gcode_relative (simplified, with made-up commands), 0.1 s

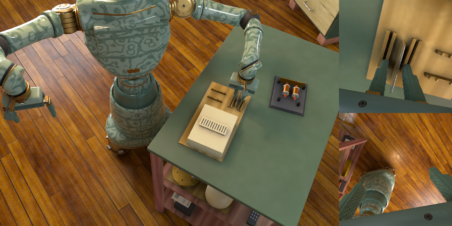R 522 -355 1150, 0 0 -100, 0 -100 0, 110. L 423 440 922, 1 0 -100, -56 -83 0, 25. Base. Camera 1148 -26 2014, -54 11 -84, 19 98 1

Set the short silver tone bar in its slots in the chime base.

T2 G91 G1 X-0.5 Y-0.8 Z0.0
